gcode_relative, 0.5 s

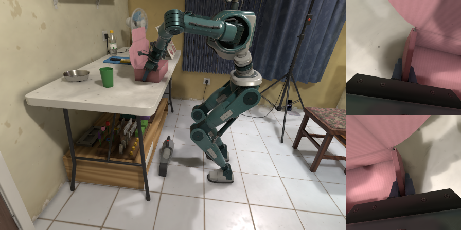R 510 -147 771, 34 0 -94, -3 -100 -1, 10. L 520 138 761, 43 -2 -90, -4 -100 0, 9. Base. Camera 202 1324 1153, 10 -88 -47, -99 -13 4

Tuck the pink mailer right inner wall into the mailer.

T1 G91 G1 X-1.1 Y0.6 Z-18.5 A0.1 B-6.3 C-0.1 S7.9
T2 G91 G1 X-0.1 Y-0.4 Z-0.2 A0.0 B0.0 C0.0 S0.0
M100 (base) -0.2 -0.2 0.0
